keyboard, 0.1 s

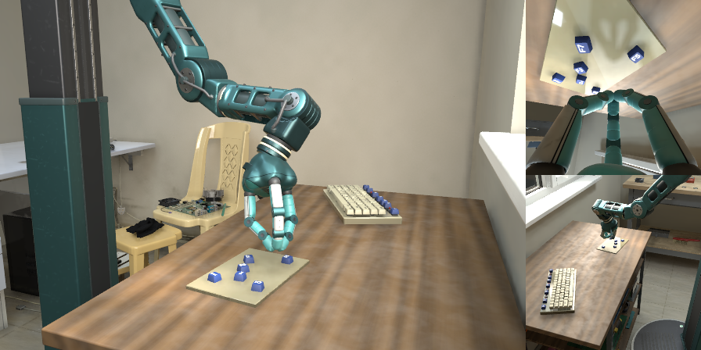R 22 257 731, 10 86 -51, 93 -26 -26, 1, tips 0 -8 153, 8 5 153, -8 5 152. Base. Camera 319, 0 19 98, 100 0 0

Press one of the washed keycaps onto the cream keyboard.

> a11 r1 w10 z20 thumb 0 -2 0 index 1 0 0 middle -1 1 0
